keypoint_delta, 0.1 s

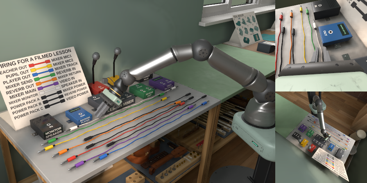R -165 662 1112, -59 70 -39, -56 0 83, 14. Base. Camera 687, 1 43 90, 100 -3 0

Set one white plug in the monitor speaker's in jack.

R501507499501501500501502500 B500500500
